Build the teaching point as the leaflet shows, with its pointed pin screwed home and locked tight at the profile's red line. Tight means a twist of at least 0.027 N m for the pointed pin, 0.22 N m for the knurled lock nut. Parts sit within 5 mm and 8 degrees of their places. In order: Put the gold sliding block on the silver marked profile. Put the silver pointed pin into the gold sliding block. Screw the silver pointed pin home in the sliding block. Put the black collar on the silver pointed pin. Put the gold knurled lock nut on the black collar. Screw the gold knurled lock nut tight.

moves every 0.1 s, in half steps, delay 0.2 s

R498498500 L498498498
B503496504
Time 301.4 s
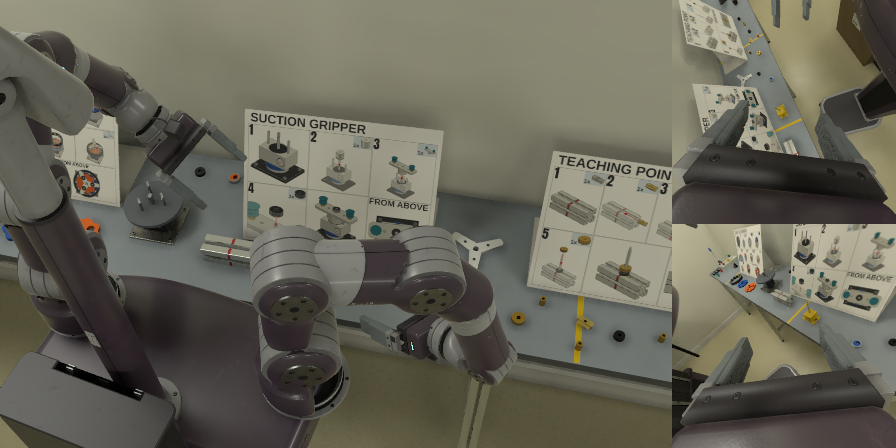C552 R509787427439544565578519560094e518699385 L441751468564575482434540436094e394656434

B510485515
R502500500 L502500502 B519472529
B526463538
B528460540
B524466534
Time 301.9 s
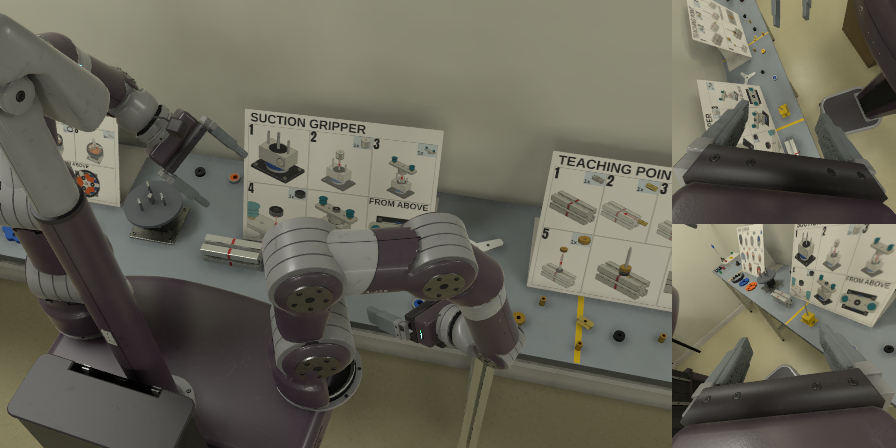C552 R514787433435544562574518564094e525699391 L444750470565574485438541433094e399656434

B516477522
hold
hold
hold
hold
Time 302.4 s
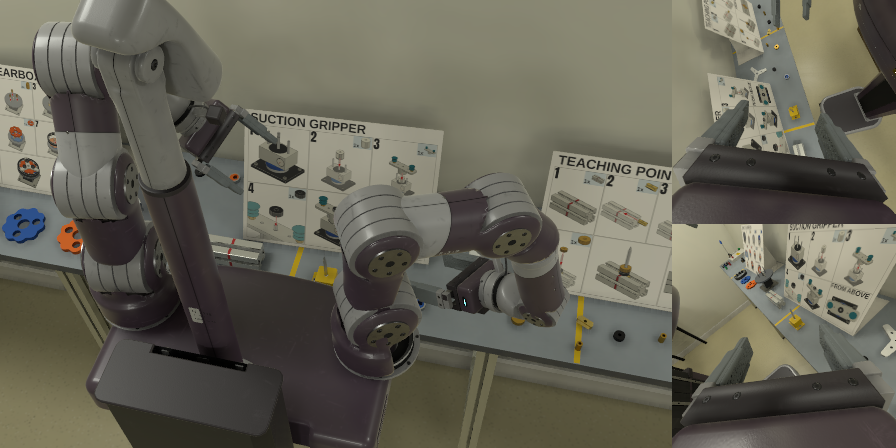C552 R527788445430544556568519570094e540699405 L454751476565575490444540428094e411656436

hold
hold
hold
hold
hold
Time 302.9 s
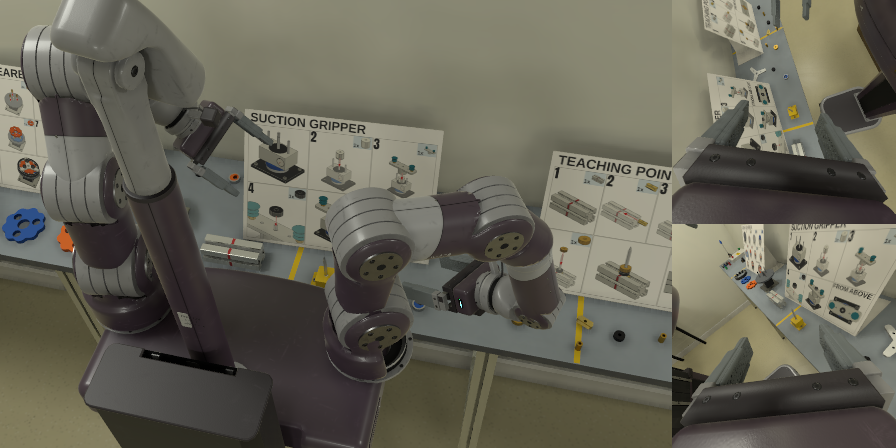C552 R527788444430544556569519570094e541699404 L453751476566575490444540428094e411656436

R495498497471518523462 L488510500500500510460
R500498498440536546500 L485522504499500522460
R502500500426546556500 L481530509501500532460
R500500502426546556500 L479534509506502538460
R498498500426546556500 L475536510508504539460
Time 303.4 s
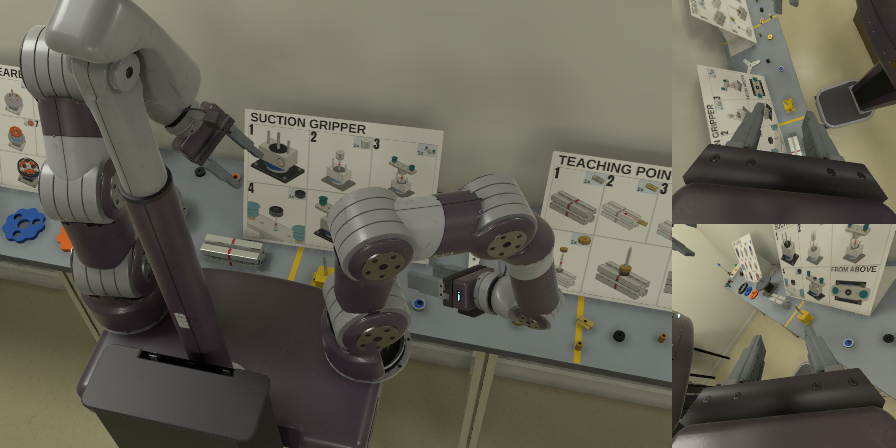C552 R526787444430544556570557543056e543698405 L450755477555583490439532428042e412656436

R498498498428544556500 L473534510510504539485
R498498498428544556500 L471534511512504539500
R500500500431544551500 L470538513514502538500
R507504503460538529500 L466546515518502536500
R515508508490532504500 L463556520519504533500
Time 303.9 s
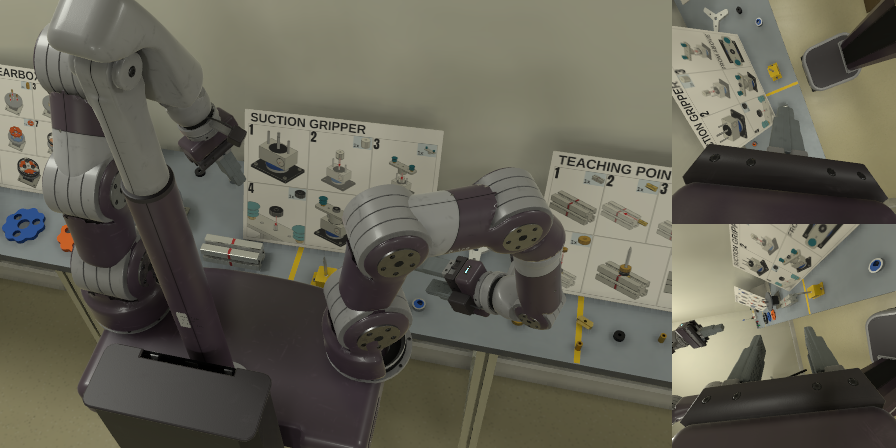C552 R526787444430544556537590476056e547697406 L444763479526596497429517432000e415657437

R522510509505532491500 L457570525524502523500
R524512510504536489500 L452582532530498509500
R526512510502538490500 L450584532532490499500
R526512510500538490500 L452582532533484493500
R528514510498538488500 L452578530531478489500
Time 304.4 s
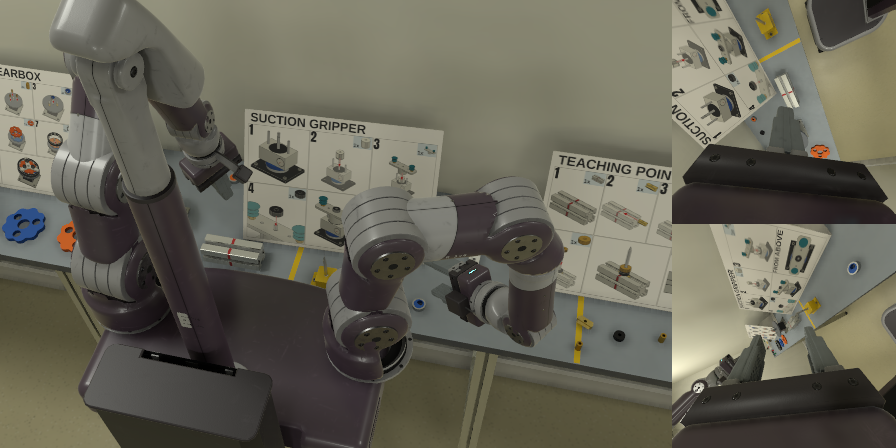C552 R532790446449546572522589459056e546697402 L435781487507598517426517435000e420661447

R530516508496538488500 L453572526524472488500
R533518507492536485500e491500493 L461560520518470483500e477568558
R535518507489534483500 L468552517513470478500
R537520506485532480500 L476542514510470472500
R539522504482528476500e479486522 L480536511508472470500
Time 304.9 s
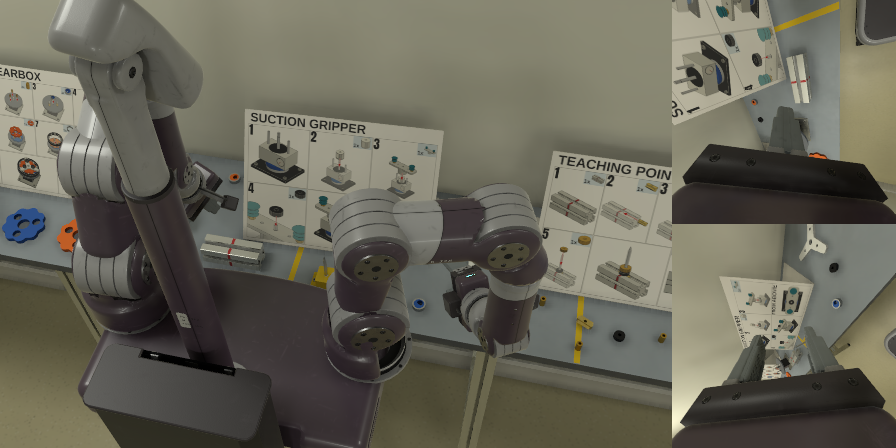C552 R540795449481553582517585449056e543697399 L425800494513591539444539427000e418677465

R537524504478522475500e489486530 L481534511505476469500
R541524504476520473500e489486536 L483532509505476467500
R541524504474516474500 L485528508505478467500
R543526501470512474500e482492539 L487526508505480465500
R545526501470510474500 L487524508505482465500
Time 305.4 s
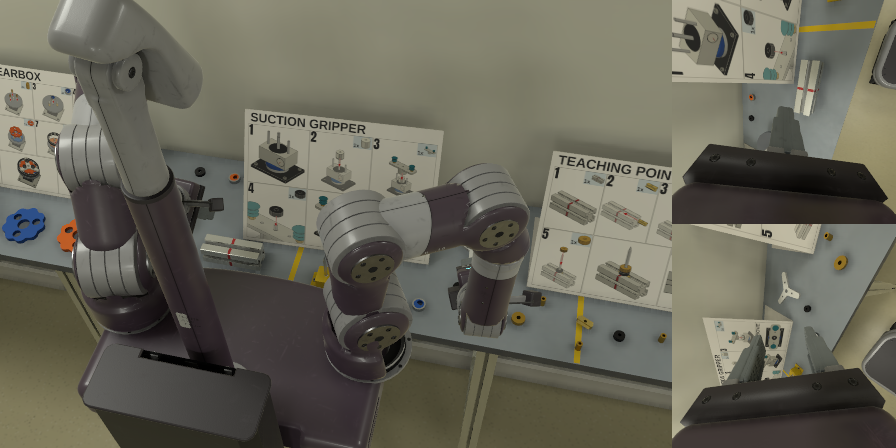C552 R551802450511569572520569431056e539694405 L421810498527584548476554419000e407692477

R547528503468510475500 L487522508505482465500
R549528504466510477500e482510541 L489522508505482465500
R556532505465510481500 L489520508504484463500
R568542508466512489500 L489520508504486463500
R578548510467516497500 L489520508504488463500
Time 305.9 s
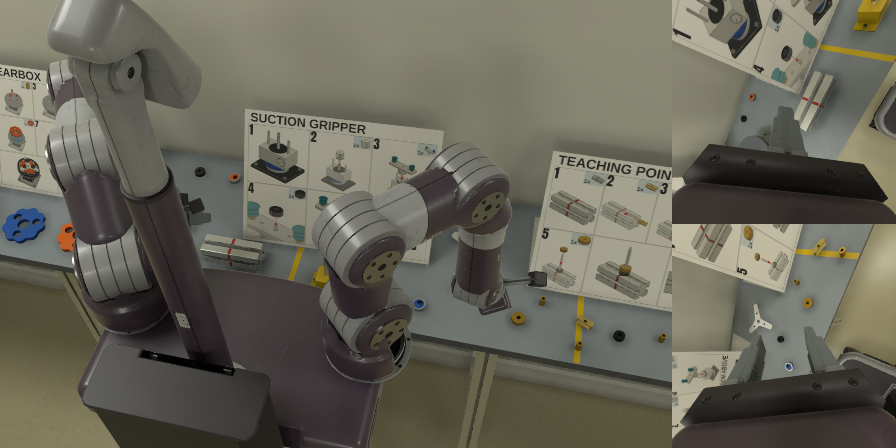C552 R565810450533583545524539411056e534695416 L418817501545569557511559420000e388710482

R568544510475522510500 L491520507506488463500
R556538511483524521500 L491518507506490463500
R546532507488526524500e549526531 L491518506508492462500
R539526504490526526500 L491520506508494462500
R537524504490528526500 L493520505508494462500
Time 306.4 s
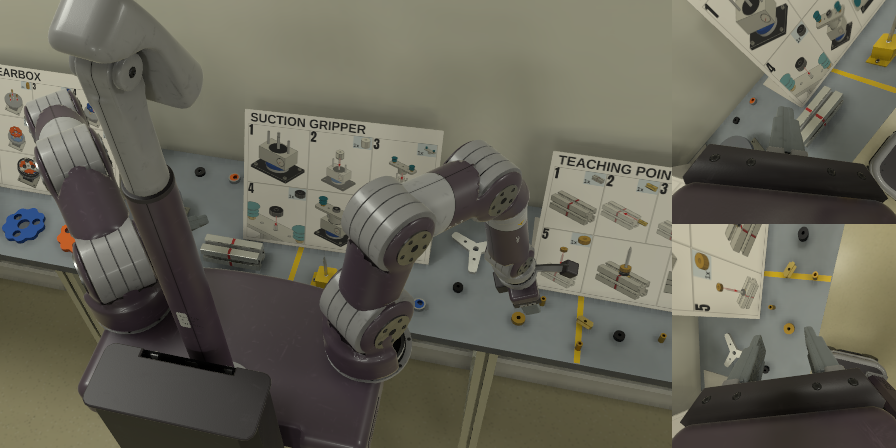C552 R580821453530593522506522403056e540703423 L416822504558551564536554424000e376724481

R539524504490528524500 L492520503509496466500
R539526502487530522500 L496526501508498474500
R541528502485530521500 L498530498507500483500
R545530503483532511500 L500520498
R549530504479530497500 L500508498500498498500
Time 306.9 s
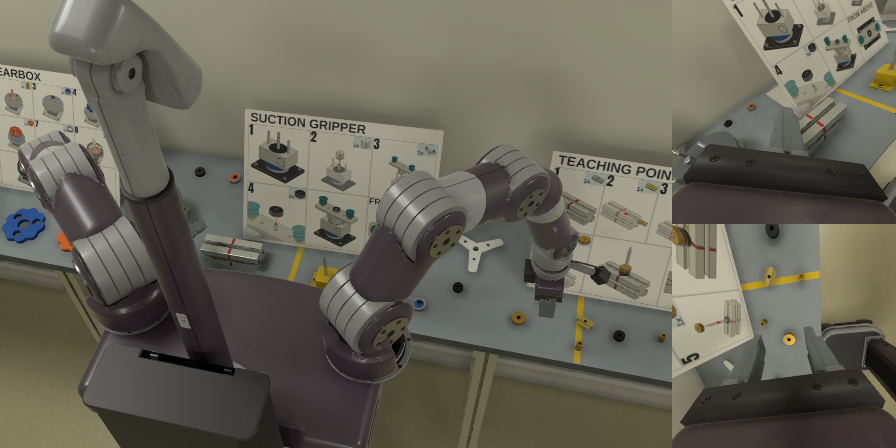C552 R590829454511599507476510403056e552712429 L415828505567528569553546429000e368744477

R547526503475528486500e523538545 Le500500502
R543520501476522477500 L500498498500500500500
R539516502478518473500
R537516502479518469500
R535512501481516467500 L498498498
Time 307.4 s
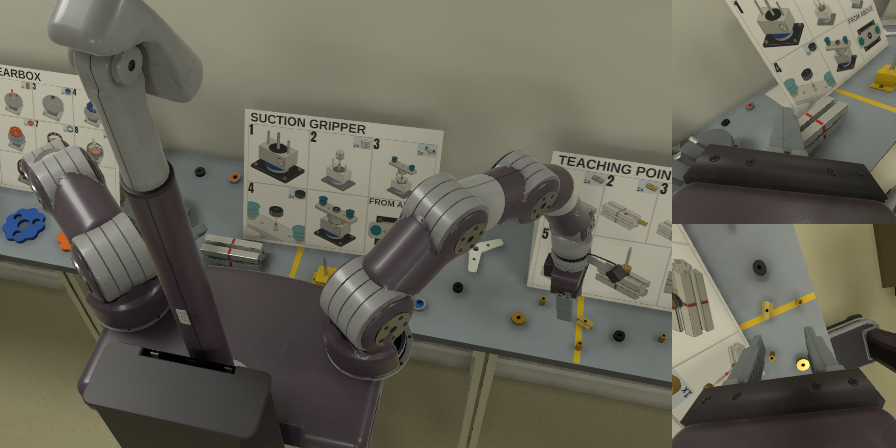C552 R602836455516597484453494412056e558724437 L415830505568526569554545429000e367748476

R533514501482514464500
R529514502484512464500
R525512502489510467500
R514506502495504479500
R505500503498500490500
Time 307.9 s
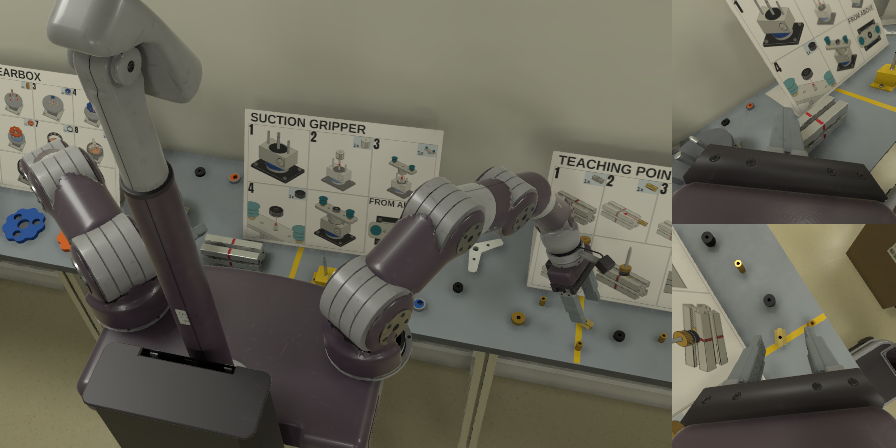C552 R611841455540584463438495422056e553742444 L415830505568526569554545429000e367748476

hold
R500498498
hold
hold
hold
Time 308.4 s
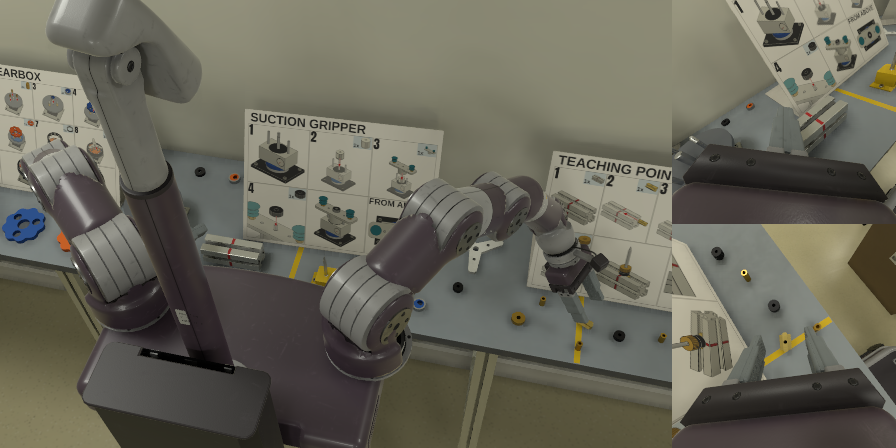C552 R612841455543582463438497422056e552743444 L415830505568526569555545430000e367748476

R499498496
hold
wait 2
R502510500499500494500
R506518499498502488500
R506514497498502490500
